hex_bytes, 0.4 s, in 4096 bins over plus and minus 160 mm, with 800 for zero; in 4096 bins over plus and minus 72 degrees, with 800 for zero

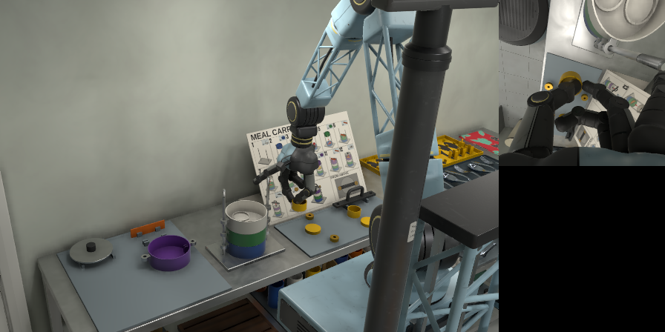R 152 818 1432, -5 100 4, -74 -6 67, 0, tips 0 -13 176, 30 123 158, 0 9 178, -30 -25 119. Base. Camera 972, 1 45 89, 100 -2 0

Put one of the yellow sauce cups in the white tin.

AB77104A17CA7FD7FFFFF800800800800800800800800800800800800800800800
